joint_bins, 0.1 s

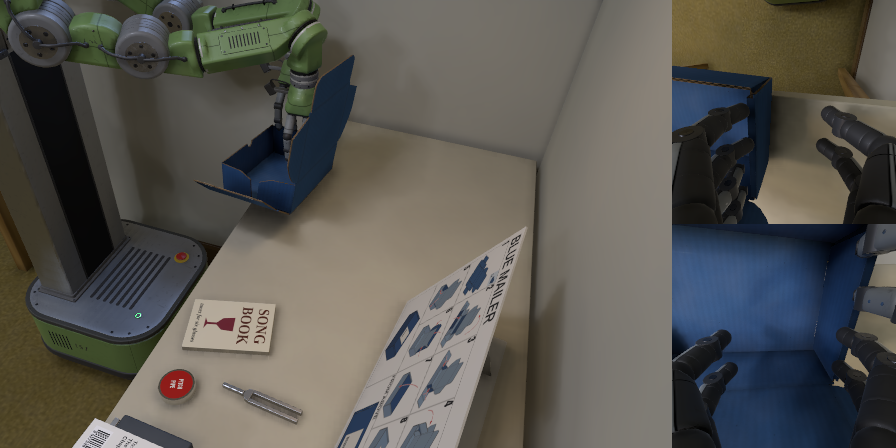R joints -27 27 40 33 41 -122 -22, 583 50 96, 4 0 -100, 0 100 0, 99, tips 19 -58 147, 18 58 147, -18 58 147, -18 -58 147. L joints 5 -11 60 58 66 -132 -42, 512 159 74, 5 -29 -96, 2 96 -29, 68, tips 18 43 146, 18 -41 148, -18 -38 145, -18 42 147. Torso joints 684. Base. Camera 922 -951 802, -18 72 -67, 95 30 6

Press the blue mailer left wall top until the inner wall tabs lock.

128 128 128 128 128 128 128 201 128 128 128 128 128 128 128 128 128 128 128 128 128 128 128 128 128 128 128 132 128 128 128 128 126 128 128 128 128 128 128 128 128 128 128 128
